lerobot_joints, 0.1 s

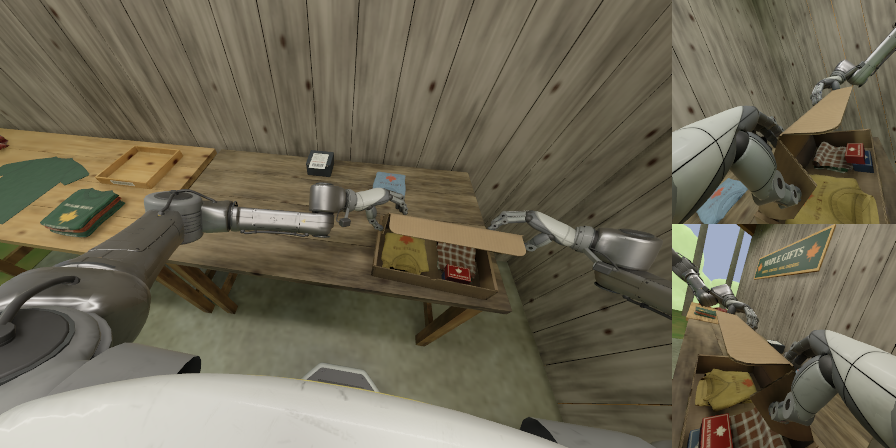R joints 24 77 -57 80 -4 49 80, 569 -406 200, 10 57 -81, 63 60 50, 50, tips 13 17 134, 25 86 135, 7 82 135, -11 78 132. L joints 53 38 -79 100 19 -8 61, 593 -95 199, 1 -59 -81, -53 68 -50, 69, tips 12 -7 134, 25 -93 135, 6 -92 135, -11 -90 132. Torso joints 843. Base. Head 9 52. Camera 130 9 735, 61 9 -79, 15 -99 0
{"right_j1.pos": 23.6, "right_j2.pos": 77.2, "right_j3.pos": -56.5, "right_j4.pos": 80.2, "right_j5.pos": -3.9, "right_j6.pos": 49.1, "right_j7.pos": 80.1, "right_grip.pos": 48, "right_thumb_x.pos": 13.1, "right_thumb_y.pos": 17.4, "right_thumb_z.pos": 134.0, "right_index_x.pos": 25.0, "right_index_y.pos": 85.6, "right_index_z.pos": 135.4, "right_middle_x.pos": 6.6, "right_middle_y.pos": 81.7, "right_middle_z.pos": 135.0, "right_ring_x.pos": -11.5, "right_ring_y.pos": 78.1, "right_ring_z.pos": 131.6, "left_j1.pos": 52.7, "left_j2.pos": 37.9, "left_j3.pos": -79.1, "left_j4.pos": 100.4, "left_j5.pos": 19.4, "left_j6.pos": -7.8, "left_j7.pos": 60.6, "left_grip.pos": 66, "left_thumb_x.pos": 11.5, "left_thumb_y.pos": -7.4, "left_thumb_z.pos": 133.8, "left_index_x.pos": 24.9, "left_index_y.pos": -92.9, "left_index_z.pos": 135.3, "left_middle_x.pos": 6.4, "left_middle_y.pos": -91.9, "left_middle_z.pos": 135.2, "left_ring_x.pos": -11.1, "left_ring_y.pos": -90.4, "left_ring_z.pos": 131.5, "t1.pos": 843.2, "forward.pos": 0.0, "left.pos": 0.0, "turn_left.pos": 0.0, "pan.pos": 8.6, "tilt.pos": 51.6}

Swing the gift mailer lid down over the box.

{"right_j1.pos": 23.5, "right_j2.pos": 77.1, "right_j3.pos": -56.6, "right_j4.pos": 80.1, "right_j5.pos": -4.0, "right_j6.pos": 49.1, "right_j7.pos": 80.0, "right_grip.pos": 47, "right_thumb_x.pos": 12.2, "right_thumb_y.pos": 17.5, "right_thumb_z.pos": 133.9, "right_index_x.pos": 24.8, "right_index_y.pos": 82.0, "right_index_z.pos": 135.2, "right_middle_x.pos": 6.6, "right_middle_y.pos": 81.9, "right_middle_z.pos": 134.9, "right_ring_x.pos": -11.5, "right_ring_y.pos": 78.0, "right_ring_z.pos": 131.6, "left_j1.pos": 51.8, "left_j2.pos": 37.7, "left_j3.pos": -78.4, "left_j4.pos": 100.4, "left_j5.pos": 18.8, "left_j6.pos": -7.8, "left_j7.pos": 60.3, "left_grip.pos": 65, "left_thumb_x.pos": 12.2, "left_thumb_y.pos": -8.4, "left_thumb_z.pos": 133.9, "left_index_x.pos": 24.8, "left_index_y.pos": -93.1, "left_index_z.pos": 135.3, "left_middle_x.pos": 6.4, "left_middle_y.pos": -92.1, "left_middle_z.pos": 135.3, "left_ring_x.pos": -11.1, "left_ring_y.pos": -90.4, "left_ring_z.pos": 131.5, "t1.pos": 843.2, "forward.pos": 0.1, "left.pos": 0.1, "turn_left.pos": 0.0, "pan.pos": 8.6, "tilt.pos": 51.6}
